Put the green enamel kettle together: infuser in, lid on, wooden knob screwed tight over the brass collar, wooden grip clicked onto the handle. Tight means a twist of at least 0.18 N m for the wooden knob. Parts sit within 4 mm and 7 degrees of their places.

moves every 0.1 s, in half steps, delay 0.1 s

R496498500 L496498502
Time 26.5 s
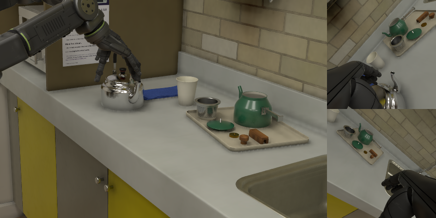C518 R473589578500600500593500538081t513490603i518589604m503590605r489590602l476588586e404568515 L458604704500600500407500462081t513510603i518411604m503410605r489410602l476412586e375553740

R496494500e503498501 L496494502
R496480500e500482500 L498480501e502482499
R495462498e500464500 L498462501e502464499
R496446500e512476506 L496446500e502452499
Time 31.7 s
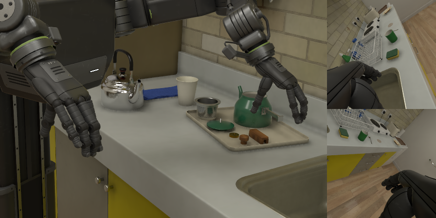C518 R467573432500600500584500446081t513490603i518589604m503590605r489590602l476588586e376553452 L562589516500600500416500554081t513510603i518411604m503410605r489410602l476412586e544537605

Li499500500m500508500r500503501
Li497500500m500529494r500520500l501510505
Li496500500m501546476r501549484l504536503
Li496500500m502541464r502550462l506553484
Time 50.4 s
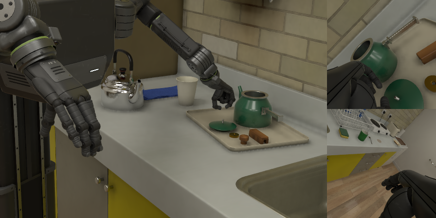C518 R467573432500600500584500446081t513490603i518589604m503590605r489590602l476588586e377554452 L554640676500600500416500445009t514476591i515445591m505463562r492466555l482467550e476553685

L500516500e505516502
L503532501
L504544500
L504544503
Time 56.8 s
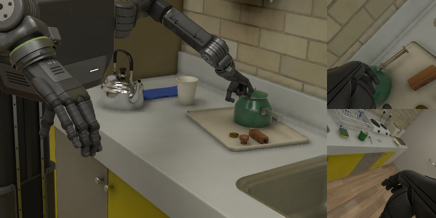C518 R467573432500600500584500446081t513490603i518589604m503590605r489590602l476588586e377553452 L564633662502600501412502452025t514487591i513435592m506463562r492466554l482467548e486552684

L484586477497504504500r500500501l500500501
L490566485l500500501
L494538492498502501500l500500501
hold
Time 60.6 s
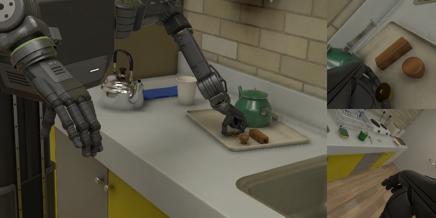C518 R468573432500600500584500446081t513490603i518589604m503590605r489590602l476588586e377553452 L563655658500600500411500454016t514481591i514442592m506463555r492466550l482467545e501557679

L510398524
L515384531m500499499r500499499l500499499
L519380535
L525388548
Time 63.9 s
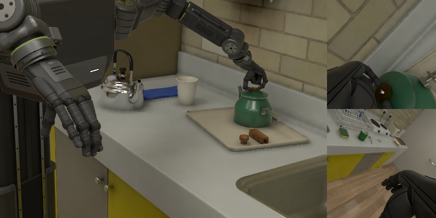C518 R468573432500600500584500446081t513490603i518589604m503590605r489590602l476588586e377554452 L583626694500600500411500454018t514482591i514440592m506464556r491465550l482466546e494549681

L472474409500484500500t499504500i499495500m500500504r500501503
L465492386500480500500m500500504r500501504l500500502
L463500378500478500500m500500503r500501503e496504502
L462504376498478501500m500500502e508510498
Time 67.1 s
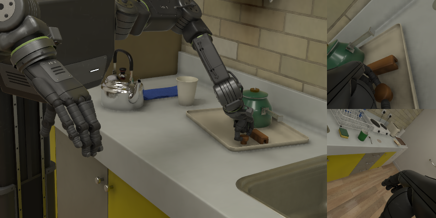C518 R467573432500600500584500446081t513490603i518589604m503590605r489590602l476588586e377553452 L568653643500600500436500423014t514480591i514443592m506464557r491466552l482466547e516561670

L500478504500496500500r500500498l500500498
L502456513500492500500
L506428526500482500500i501510496m500499498r500499498l500499498
L508414539500474500500
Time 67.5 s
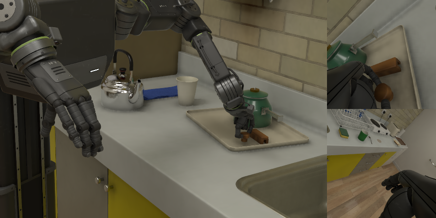C518 R468573432500600500584500446081t513490603i518589604m503590605r489590602l476588586e377553452 L569650643500600500438500422014t514480591i515443592m506464555r492466550l482466545e515560671

L508416540500472500500
L509428536500476500500
L509438531500480500500r500499499l500499499
Re499502498 L508438534500478500500e493464503
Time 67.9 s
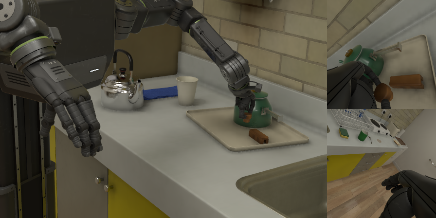C518 R467573432500600500584500446081t513490603i518589604m503590605r489590602l476588586e377553452 L570634651500600500452500412014t514480591i515443592m506463553r492465548l482465543e508555675

L510430544500474500500e496442497
L513422554503470501500e502424490
L520422568502466499500e500436491
L525432583500462500500e505446487
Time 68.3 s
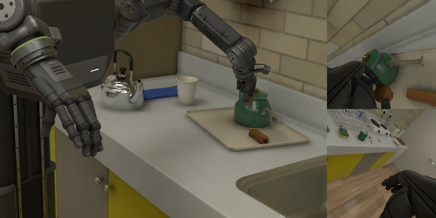C518 R467573432500600500584500446081t513490603i518589604m503590605r489590602l476588586e377553452 L573622659500600500467500406014t514480591i515443592m506463553r492465547l482465542e508544674

L529452601500460500500e507464488
L530472612500460500500e516474483
Re498496501 L530488617502462499500e524492482
L531496614502464499500e532506480
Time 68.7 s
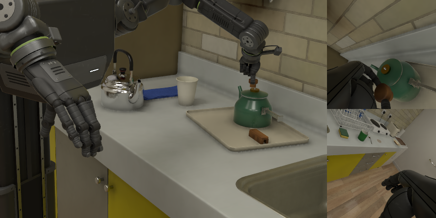C518 R467573432500600500584500446081t513490603i518589604m503590605r489590602l476588586e377554452 L578614677499600499491499400014t514480591i515443592m506463553r492465547l482465542e510538672

Re498494501 L526500599502470499500e532518482
L519500575501476497500e525522488
Re498496501 L509500547e514516493
L502500521502494499500e507510497
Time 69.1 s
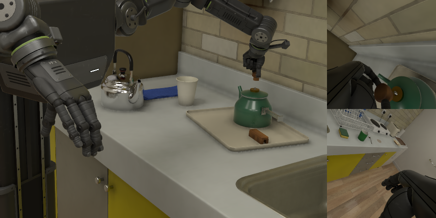C518 R468573432500600500584500446081t513490603i518589604m503590605r489590602l476588586e377554452 L583614692499600499508499400014t514480591i515443592m506463553r492465547l482465542e514541669

hold
hold
L497500499502500499500
hold
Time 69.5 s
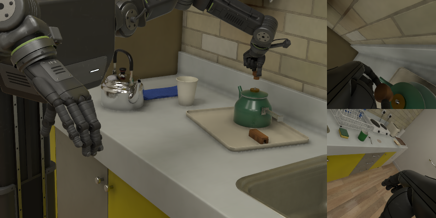C518 R467573432500600500584500446081t513490603i518589604m503590605r489590602l476588586e377554452 L583614695500600500511500401014t514480591i515443592m506463553r492465547l482465542e515542669

hold
L496516500e503500496
L493532499e509508496
L493536499e509510496
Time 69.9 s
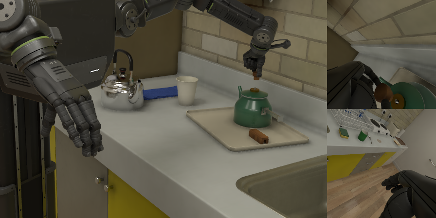C518 R468573432500600500584500446081t513490603i518589604m503590605r489590602l476588586e377554452 L583615695500600500511500401014t514480591i515443592m506463553r492465547l482465542e515542669

L495528498e507510497
L497520499e506504495
L496514500e506500495
L498508501
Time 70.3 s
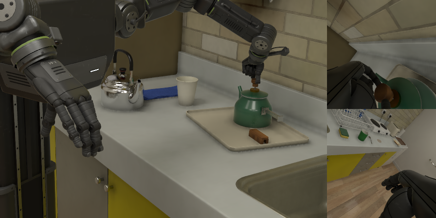C518 R468573432500600500584500446081t513490603i518589604m503590605r489590602l476588586e377553452 L583621694500600500511500401014t514480591i515443592m506463553r492465547l482465542e517543668

hold
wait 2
Lt502490496i502511495
L497502499500502500500t502486494i503515492
L497504499500514500500t502485494i503516492
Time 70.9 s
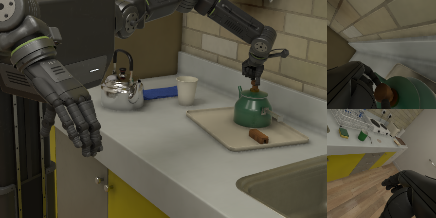C518 R467573432500600500584500446081t513490603i518589604m503590605r489590602l476588586e377553452 L583622694500600500511500401014t514480591i515443592m506463553r492465547l482465542e517544668

L497506499500530500500t501484494i502517492r500499499
L497506499500552500500
L497506499498572501500
L496506500498590501500
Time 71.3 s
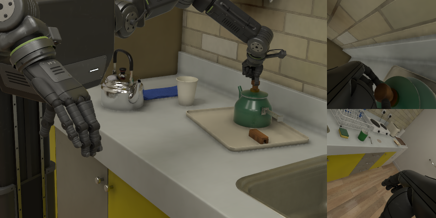C518 R467573432500600500584500446081t513490603i518589604m503590605r489590602l476588586e377553452 L583622694500600501495501400014t515479591i514443592m506463553r492464547l482465542e516539667

L494506501498602501500
L494506501500608500500
L491506500500608500500
L491506500498590501500
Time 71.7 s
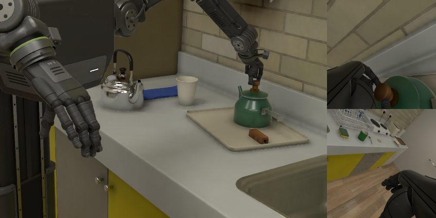C518 R467573432500600500584500446081t513490603i518589604m503590605r489590602l476588586e377553452 L583622694500600500440500420014t514479591i514443592m506463553r492464547l482465542e512530667

L492504502498566501500e506490488
L496502506502550499500e477516522
L497502508502544499500
L498504505500546500500
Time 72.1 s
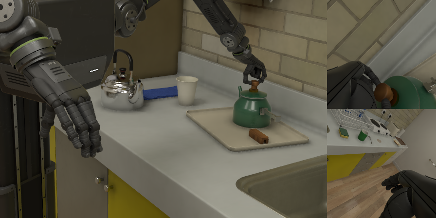C518 R467574432500600500584500446081t513490603i518589604m503590605r489590602l476588586e377554452 L582622694500600500410500456014t515479591i514443592m506463553r492464547l482465542e510527667

L497506504498550501500
L496506502498558501500
L498506501500564500500
L502506499500572500500
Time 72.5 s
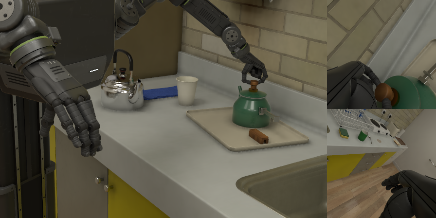C518 R467573432500600500584500446081t513490603i518589604m503590605r489590602l476588586e377554452 L582622695500600500401500484014t516480591i514443592m506463553r492464547l482465542e498540678

L502508499498588501500
L502508499498598501500
L502508499497600499500
L504506498499588498500t501491497i502510496
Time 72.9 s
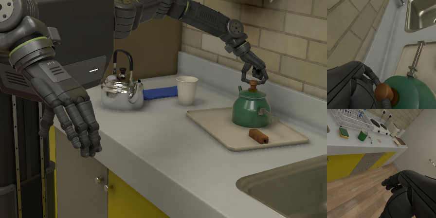C518 R467573432500600500584500446081t513490603i518589604m503590605r489590602l476588586e377554452 L582622695499600500406499533014t515480591i514443592m506463553r492464547l482465542e497554680

L504502498499568498500t501499500i500501500
L504498500501548497500t501501501i500499500
L504496498t500502500i500498500
L502494499500504500500t499503500i500498500
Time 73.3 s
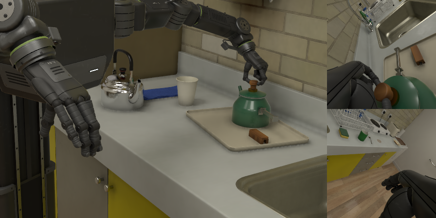C518 R467573432500600500584500446081t513490603i518589604m503590605r489590602l476588586e377554452 L583623695500600500430500571015t516480591i514442592m506463553r492464547l482465542e510559674

L498496501501480502500t499503500i500497500
L495498503501454502500t498504500i499496500m500501503r500500501l500501501
L493498503500424500500m500500505r500502505l500502504
L493494503502404499500t499500500m500500505r500501504l500501503
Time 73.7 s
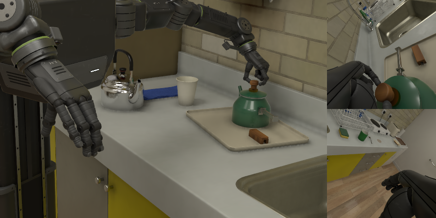C518 R468573432500600500584500446081t513490603i518589604m503590605r489590602l476588586e377554452 L583623695499600500424499565020t515484591i514439592m506463554r492464547l482465542e507559676

L494492501501396497500m500500505r500503504l501501505
L495490498503394496500i500500499m500500504r500501504l500500503
L496492497500404496500r500501504
L499494494500418496500l500500501e533402471
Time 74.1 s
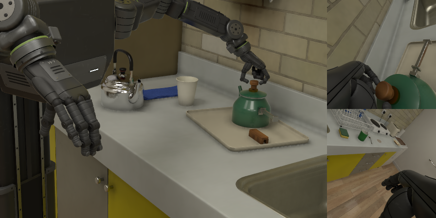C518 R467573432500600500584500446081t513490603i518589604m503590605r489590602l476588586e377554452 L582622696498600501400498509021t514484591i513437592m506463561r492467552l482467548e494550681

L499498494498426496500m500500501l501501502
L497504490497426499500e549440463
L497504493497412499500
L499500498501398497500
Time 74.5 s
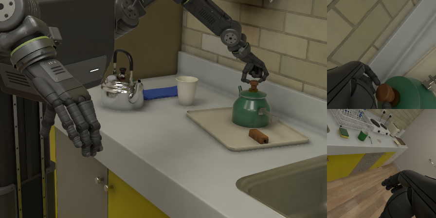C518 R467573432500600500584500446081t513490603i518589604m503590605r489590602l476588586e377554452 L582622695499600500408499461021t514484591i514437591m506463562r492467555l482467550e501534675

L501496502503384496500
L499496503504374498500
L499498503502374499500
L498500501503382501500
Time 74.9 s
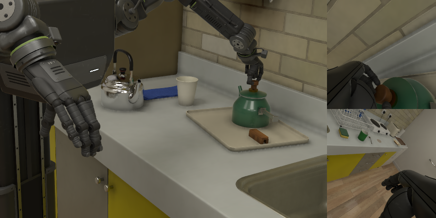C518 R467573432500600500584500446081t513490603i518589604m503590605r489590602l476588586e377554452 L583622694500600499452500412021t514484591i514437591m506463562r492467555l482467550e506538674

L496500502501398502500e549578478
L494500501499428503500e541542475
Re500498500 L490502503499454503500e535510476
L492502502501470502500e529496477
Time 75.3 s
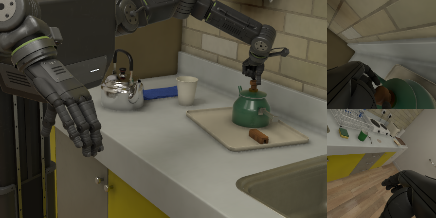C518 R468573432500600500584500446081t513490603i518589604m503590605r489590602l476588586e376553452 L583621694500600500517500401021t514484591i514437591m506463562r492467555l482467550e516550670

L494500501500474500500e527492478
L496500500500476500500e526490476
Re500500500 L497498499500476500500
L497500499500476500500e529490473
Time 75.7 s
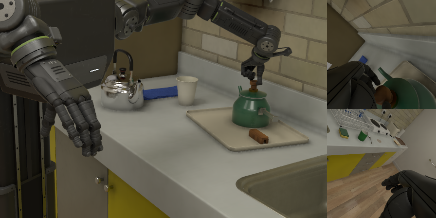C518 R468573432500600500584500446081t513490603i518589604m503590605r489590602l476588586e377554452 L582622695500600500533500406021t514484591i514437591m506463562r492467555l482467550e521548666

L497498499500472500500t500495499i500505500
L496498502500468500500e535494463
L497498499500474500500t500496500i500505500
Lt500501500
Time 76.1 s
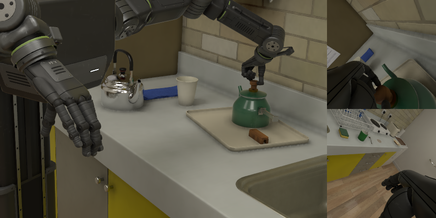C518 R468573432500600500584500446081t513490603i518589604m503590605r489590602l476588586e377554452 L582622695500600500547500412016t514481590i514441591m506463562r492467555l482467550e525547661

Lt500498499i501504498m500500499l500500499
L496498502t501492497i502509496m500500497r500500498l500500498
Lt501486495i502513493
Li502513494m500500497r500500497l501500498
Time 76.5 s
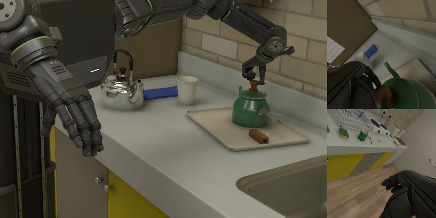C518 R468573432500600500584500446081t513490603i518589604m503590605r489590602l476588586e377554452 L582622695500600500552500415014t514480590i515443591m506463560r492467554l482467549e527547659

Lt502485495i503515494m500500497l501500498
Lr500500498
L497498499i503515493m500500497r500500498l500500498
Lt501485494r500500498l500500498
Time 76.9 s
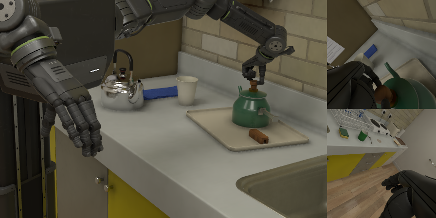C518 R467573432500600500584500446081t513490603i518589604m503590605r489590602l476588586e377554452 L582622695500600500552500415014t514480591i515443592m506463557r492467552l483467547e527547659

hold
Lm500500498r500499498l500499498
hold
hold
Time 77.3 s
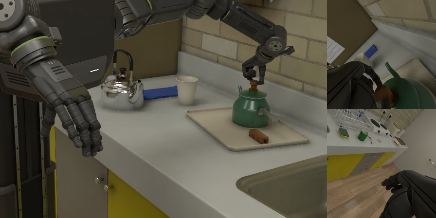C518 R467573432500600500584500446081t513490603i518589604m503590605r489590602l476588586e377554452 L582622694500600500552500415014t514479591i516443592m506463554r492466549l482467544e527547659

L496504500m500499499r499499499l500499499e505496496
L496506500e504494494
L496508500500514500500e499484498
L496510497500530500500e490470503
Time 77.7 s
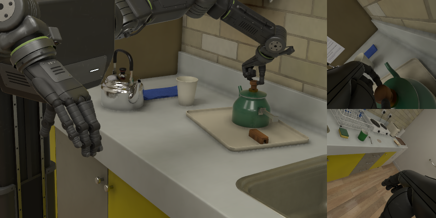C518 R467573432500600500584500446081t513490603i518589604m503590605r489590602l476588586e377554452 L582622694500600501552501415014t514479591i516443592m506462553r491465548l482465543e527547659

L496510497500554500500t501485494r500499499e478454510
Re502504499 L496508497498574501500e470446517
L496508495498592501500e463436516
Re498496501 L496508495498606501500e462432509
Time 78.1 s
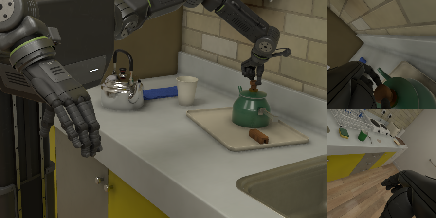C518 R467573432500600500584500446081t513490603i518589604m503590605r489590602l476588586e377554452 L582622694500600501519501402014t515479590i516442591m506462553r491465547l482465543e524539660

L494508496498612501500e465436506
L492508497499614503500e469446504
L492508497499616503500e470460506
L492508497498616501500e474476510
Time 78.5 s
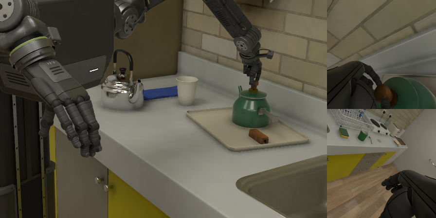C518 R467573432500600500584500446081t513490603i518589604m503590605r489590602l476588586e377553452 L582622694500600501453501412014t514479590i516442591m506462553r491465547l482465543e518528662

L490508498498616501500e479492512
L491508500498616501500
L491508500501616502500
L492508502501616502500
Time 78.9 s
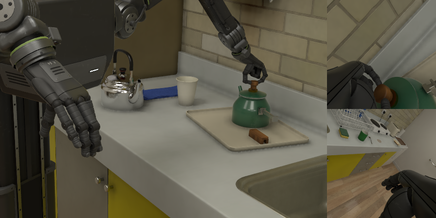C518 R467573432500600500584500446081t513490603i518589604m503590605r489590602l476588586e377554452 L582622694501600500406501465014t514479590i516442591m506462553r491465547l482465543e514524663

L492508502498616501500
L493508503498614501500
L495508503498606501500
L496508500501596502500t502489496i501512495
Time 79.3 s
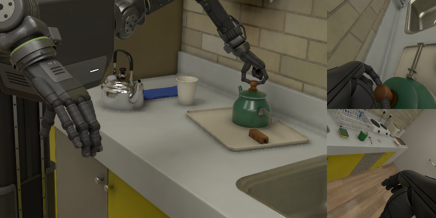C518 R467573432500600500584500446081t513490603i518589604m503590605r489590602l476588586e377554452 L582622694501600500406501534014t514479590i516442591m506462553r491465547l482465543e516533665

L496506500501578502500t501496499i500504499
L496504500500558500500t500501500i500499500
L494502501500532500500i500498500
L495498503500512500500t499502500i500498500
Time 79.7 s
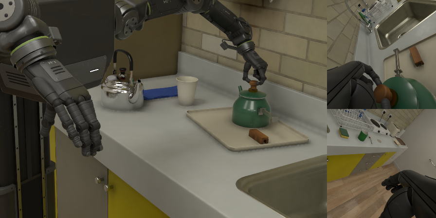C518 R467573432500600500584500446081t513490603i518589604m503590605r489590602l476588586e377554452 L582622694500600500432500573015t514480590i516441591m506462553r491465547l482465543e517549669

L499494503500488500500t499503500i500498500
L500494504500466500500t499504500i500497500
L500496504500436500500
L495498504500410500500i499498500m500501503r500500502l500500502
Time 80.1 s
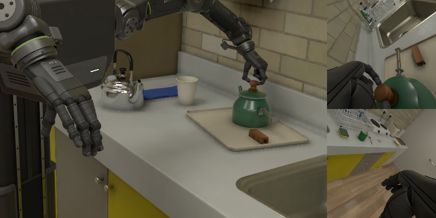C518 R468573432500600500584500446081t513490603i518589604m503590605r489590602l476588586e377554452 L582622694500600500424500565020t513483590i516439591m506462553r491465547l482465543e517546668

L493498503500388500500m500500505r500501503l500501503
L490496503500376500500i498500500m500500505r500503504l501502503
L488496499500368500500m500500505r500501505l500501504
L490498498500366500500m500501504
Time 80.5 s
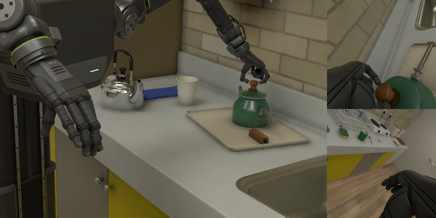C518 R467573432500600500584500446081t513490603i518589604m503590605r489590602l476588586e377554452 L582622695500600500400500501022t513484590i514437591m506462558r492467551l482467546e515531665

L492498497501368502500m500501503r500499503l500500503e509466473
L496500495501368502500r500500502e524486471
L497500495501368502500
L499500494500368500500
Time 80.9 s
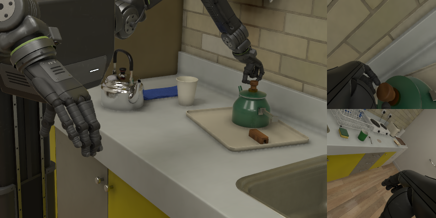C518 R467573432500600500584500446081t513490603i518589604m503590605r489590602l476588586e377554452 L581622695500600500432500427021t513484590i514438591m506464562r492466555l482467549e516523661

L500500496500368500500e539546488
L501500497500370500500
L499500498500380500500
L496500502500396500500t500497500i500503500e539572488
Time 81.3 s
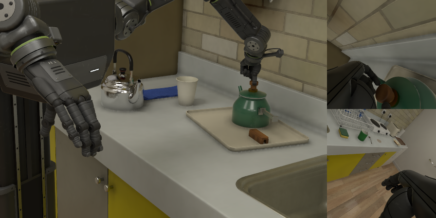C518 R467573432500600500584500446081t513490603i518589604m503590605r489590602l476588586e377553452 L582622694500600500515500401021t513484590i514438591m506464562r492466555l482467550e524534658

L493500503498422501500t501495500i501505500e536552478
L495500503498446501500e532536474
L496498500500470500500t500501500i500505500
Lt500499499i500502499
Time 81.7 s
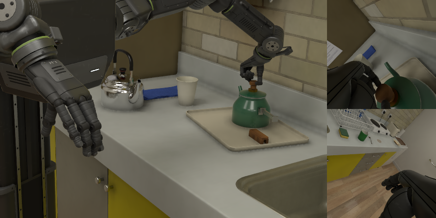C518 R468573432500600500584500446081t513490603i518589604m503590605r489590602l476588586e377553452 L581622694500600500551500414016t514481590i514442591m506464562r492466555l482467550e529540655

Lt501493498i501507497m500500498r500500498l500500498
Lt501487496i502510495m500500497l501500498
Lt501491497i501507497r500500497
L498500501t502488496i502510496m500500497l501499498
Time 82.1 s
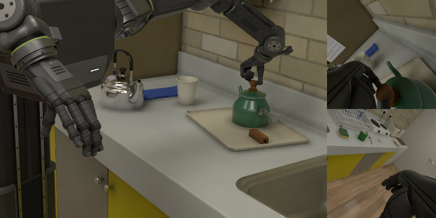C518 R468573432500600500584500446081t513490603i518589604m503590605r489590602l476588586e376552452 L581622694500600500553500415014t514480590i514444591m506464559r492466553l482467548e530541654

L498504501t501488496r500500498
L498508501500502500500t501487495i502512495m500500497r500500498l500500498
L498510501500514500500t501486495i502513494r500500498l500500498
L498510501500530500500t502485494i503515493m500500497r500500498
